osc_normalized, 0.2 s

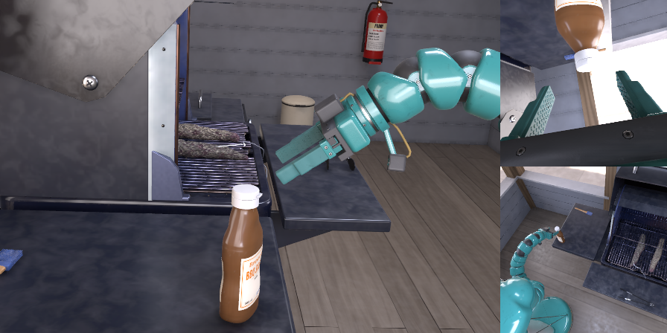R 659 3 245, 78 -8 -62, 9 100 -1, 76. Camera 775 859 543, -7 -94 -33, -100 5 6

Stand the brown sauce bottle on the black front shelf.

[0.034, 0.006, -0.001, -0.058, -0.088, -0.138, -0.38]
